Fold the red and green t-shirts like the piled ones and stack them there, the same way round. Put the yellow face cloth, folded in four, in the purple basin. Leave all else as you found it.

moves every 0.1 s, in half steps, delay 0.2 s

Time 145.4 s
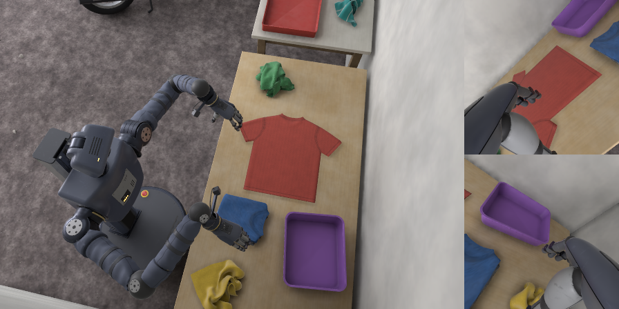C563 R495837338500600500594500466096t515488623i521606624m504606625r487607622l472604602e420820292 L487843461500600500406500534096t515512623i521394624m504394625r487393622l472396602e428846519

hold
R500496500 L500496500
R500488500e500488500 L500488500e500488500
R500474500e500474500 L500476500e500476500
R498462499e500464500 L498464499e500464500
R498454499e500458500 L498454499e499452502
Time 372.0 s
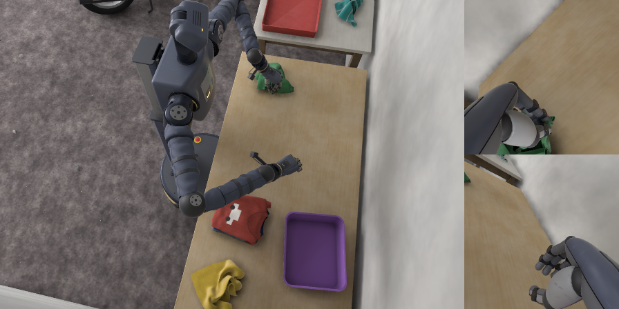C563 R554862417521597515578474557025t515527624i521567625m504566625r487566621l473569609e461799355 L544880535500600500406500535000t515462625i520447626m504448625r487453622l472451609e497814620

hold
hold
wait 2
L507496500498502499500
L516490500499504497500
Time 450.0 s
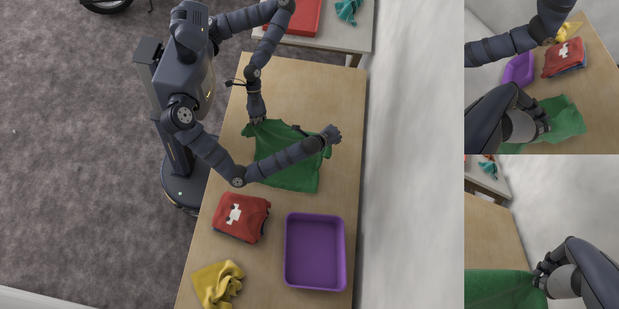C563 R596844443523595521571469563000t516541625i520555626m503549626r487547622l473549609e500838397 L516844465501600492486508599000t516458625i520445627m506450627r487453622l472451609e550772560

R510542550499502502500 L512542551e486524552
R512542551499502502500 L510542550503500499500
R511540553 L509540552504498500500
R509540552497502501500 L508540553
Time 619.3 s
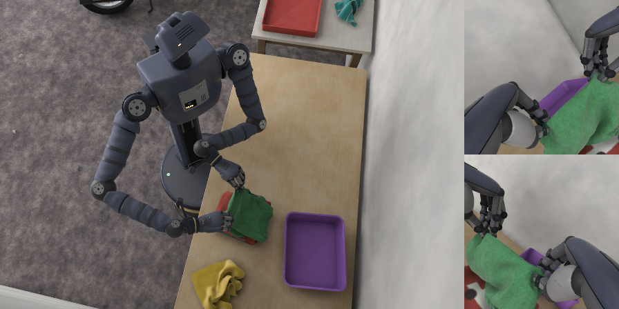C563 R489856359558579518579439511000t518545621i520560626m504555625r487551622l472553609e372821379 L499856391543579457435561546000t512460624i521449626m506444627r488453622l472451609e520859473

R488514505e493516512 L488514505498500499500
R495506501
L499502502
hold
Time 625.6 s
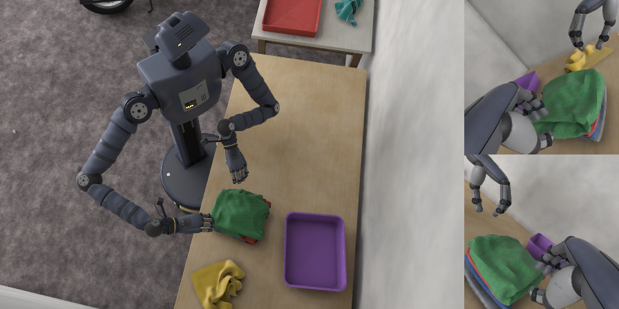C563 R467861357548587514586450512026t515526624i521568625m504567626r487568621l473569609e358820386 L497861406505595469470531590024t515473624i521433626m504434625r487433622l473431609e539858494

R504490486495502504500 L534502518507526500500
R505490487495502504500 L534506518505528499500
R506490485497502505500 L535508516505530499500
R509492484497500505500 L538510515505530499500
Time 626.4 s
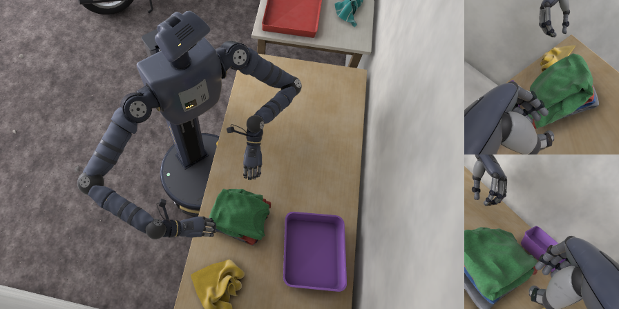C563 R469857351542590509589457513026t515526624i521568625m504567626r487568621l473569609e361817383 L512863413497598478512522597024t515473624i521433626m504434625r487433622l473431609e562840511

R504498493 L517508507501512498500
L507504504500506500500
L502502501
hold
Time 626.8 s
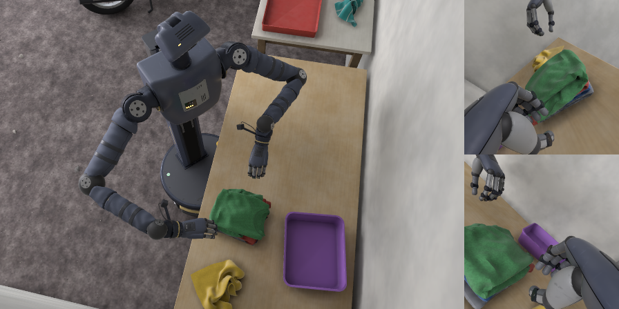C563 R470856349540591506591460513026t515526624i521568625m504567626r487568621l473569609e363817382 L517865415495598480525521595024t515473624i521433626m504434625r487433622l473431609e567833516

hold
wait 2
R506502497499504502500t500492500i500508500m500509500r500508500l500509500e503492495 L500504500497500501500
R516506493500510504500t500489500i500511500m500511500r500511500l500511500 L499508497494502503500
R523512488500516507500l500510500 L499512497489502503500
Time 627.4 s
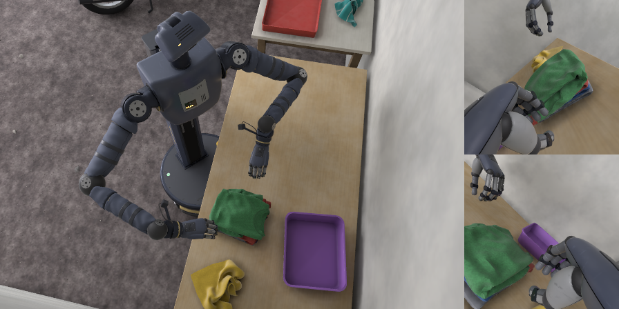C563 R470856349540591506591459513026t515526624i521568625m504567626r487568621l473569609e363817382 L517866415495598480526521594024t515473624i521433626m504434625r487433622l473431609e567833516

R531520486499520509500 L499518497486502504500
R538524483498524511500 L500524496484502504500
R541528482500526512500 L500526493483502506500
R540530484500526512500 L498526492483502506500
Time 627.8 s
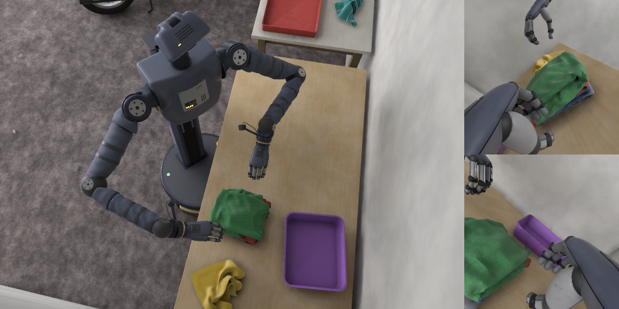C563 R475859346536593502593464503047t515516624i521578625m504578626r487578621l472581609e366816380 L517868415492596473526528592024t515473624i521433626m504434625r487433622l473431609e566834520

R536534486499524513500 L498528492484502504500
R534536490501522514500 L496528491486502504500
R532538493502520513500 L496528491486500504500
R529540494502520513500 L496528491488500505500
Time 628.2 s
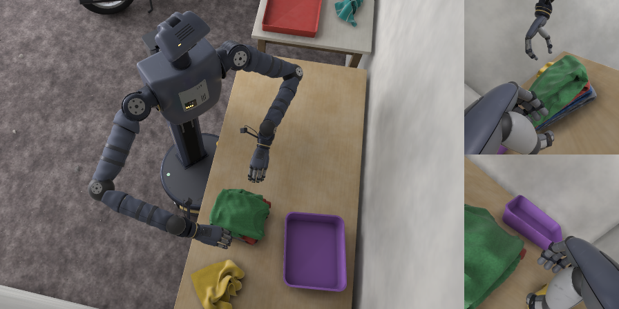C563 R483866342527596496595473485048t515516624i521578625m504578626r487579621l472581609e374816376 L516874412488591461527541587024t515473624i521433626m504434625r487433622l473431609e563837524

R525544496502518513500 L496528491489500503500
R522542499503514511500 L497526489490500501500
R516540500503510511500e533510496 L499522490492500502500
R513530501502508508500 L498516492
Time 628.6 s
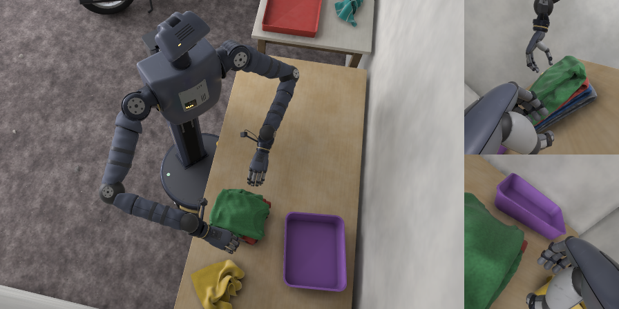C563 R488873341518598495594482472048t515516624i521578625m504578626r487579621l472581609e383819374 L515879410485588454526548584024t515473624i521433626m504434625r487433622l473431609e559841526

R509520501501506505500 L498512496
L499506497
R500502500
hold
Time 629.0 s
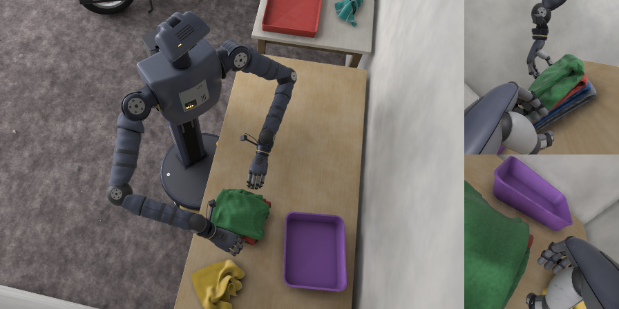C563 R492882341510599496593489465048t515516624i521578625m504578626r487579621l472581609e389821373 L515884408484585450525552581024t515473624i521433626m504434625r487433622l473431609e557844525

hold
R501500503 L499500497
L499500495
R501500505 L496500491497498501500
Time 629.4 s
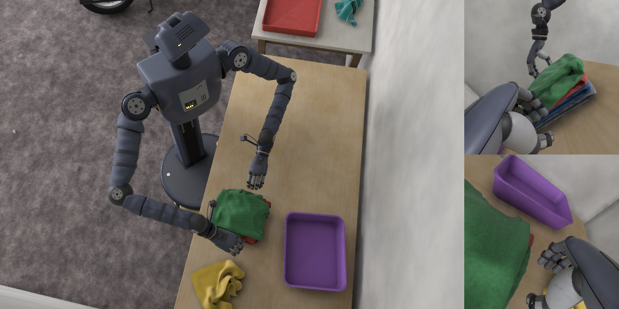C563 R492882341510599496593490464048t515516624i521578625m504578626r487579621l472581609e389822374 L515884408484585450525552581024t515473624i521433626m504434625r487433622l473431609e557844525

R502500508 L495498488
R505500512 L495498485500500500500
R504498514 L496500484
R504500514 L494500483
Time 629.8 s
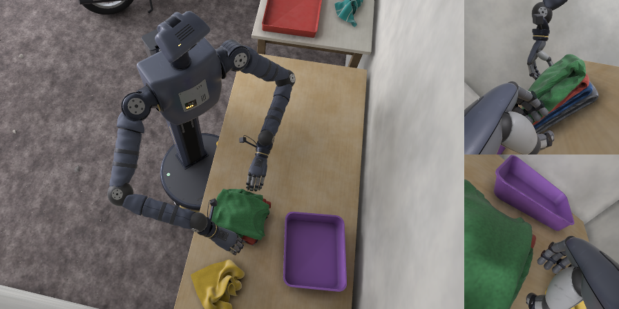C563 R492882342510599496593490464048t515516624i521578625m504578626r487579621l472581609e389822374 L514884406484585449524553581024t515473624i521433626m504434625r487433622l473431609e556846524

R502500513 L494500483
R504500514 L494500483
R505500512 L496500484
R505500512 L495500485
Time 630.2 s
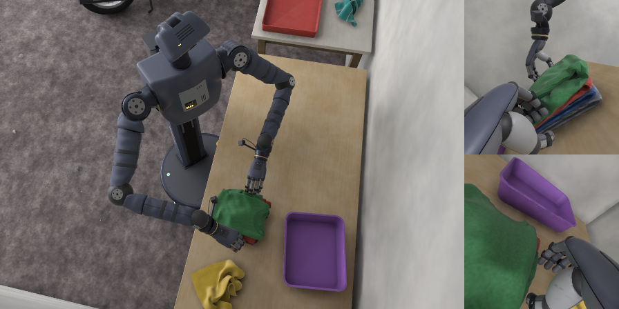C563 R493882345510599496593489464048t515516624i521578625m504578626r487579621l472581609e389823374 L513884402484585449525553581024t515473624i521433626m504434625r487433622l473431609e556847520

R504500509 L495500488
R502500508 L496498491
L498498492
R501500503
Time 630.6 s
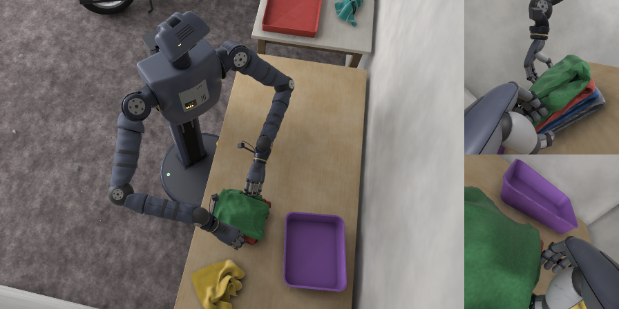C563 R494882347510599496593490464048t515516624i521578625m504578626r487579621l472581609e389823374 L512884399484585449525553581024t515473624i521433626m504434625r487433622l473431609e555848517

hold
hold
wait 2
L500500507
L503500515
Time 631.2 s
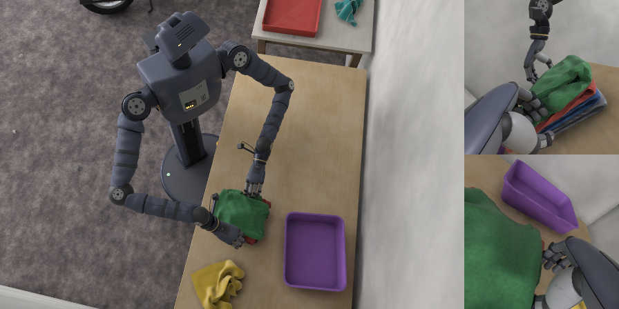C563 R494882348510599496593490464048t515516624i521578625m504578626r487579621l472581609e389823374 L511884398484585449525553581024t515473624i521433626m504434625r487433622l473431609e555849516

L503498523
L502496529
L498496527498500499500
L494496522
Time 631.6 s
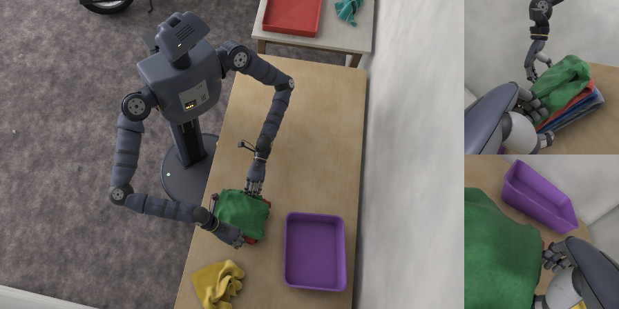C563 R494882348510599496593490464048t515516624i521578625m504578626r487579621l472581609e389823374 L512883401485585449525553581024t515473624i521433626m504434625r487433622l473431609e555848518

L483498518
L472498516500498500500
L462498513
L457496514500496500500
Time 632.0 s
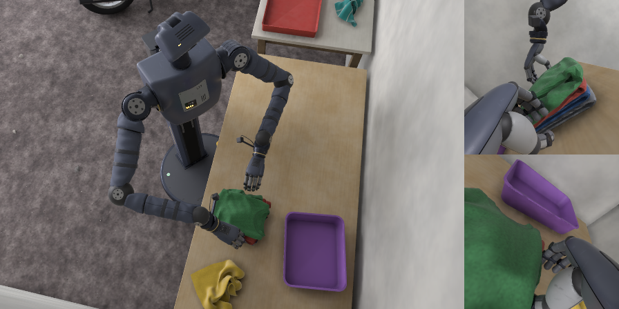C563 R494882348510599496593490464048t515516624i521578625m504578626r487579621l472581609e389823374 L510883406485584449525553581024t515473624i521433626m504434625r487433622l473431609e554848524

L461496512500496500500
L464498509500496500500
L474498501
L482498492
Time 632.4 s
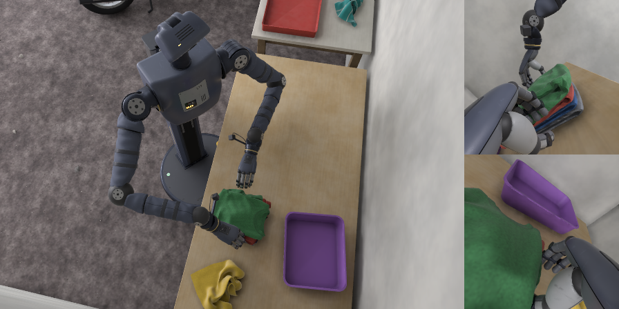C563 R494882348510599496593490464048t515516624i521578625m504578626r487579621l472581609e389823374 L502882409486584448523554581024t515473624i521433626m504434625r487433622l473431609e545854527

L486500480
L487500474
L491498476
L494498483
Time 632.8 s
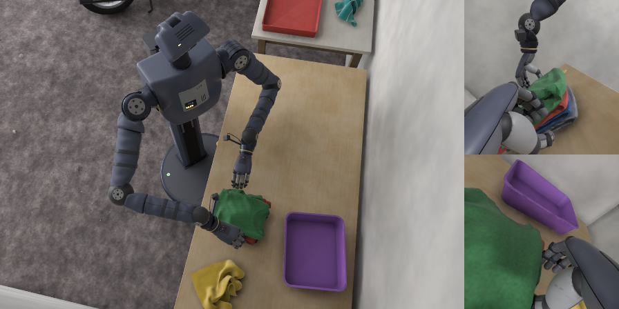C563 R494882348510599496593490464048t515516624i521578625m504578626r487579621l472581609e389823374 L497882407487584448522554582024t515473624i521433626m504434625r487433622l473431609e541858525

L498500492
hold
hold
R499498495 L501498505
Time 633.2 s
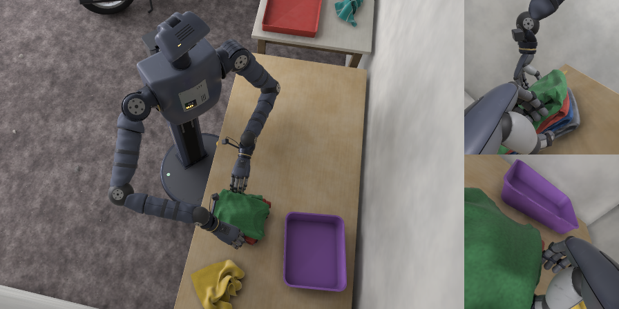C563 R494882348510599496593490464048t515516624i521578625m504578626r487579621l472581609e389823374 L496882403487585448522553582024t515473624i521433626m504434625r487433622l473431609e540860521

R495496488 L505496515502500501500
R494492483 L509494524504500500500
R493490477 L512490530504502500500
R491486472 L516486532505502499500
